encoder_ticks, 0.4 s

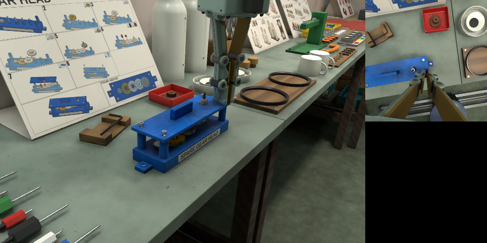R joints -13 56 102 0 22 30, 790 180 91, 0 0 -100, -29 -96 0, 7. Torso joints 233. Base. Camera 464 774 331, 53 -73 -42, -80 -60 4
1896,2683,3211,2044,2295,2393,7,233,0,0,2048

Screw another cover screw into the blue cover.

1898,2683,3210,2057,2298,2812,7,233,0,0,2048
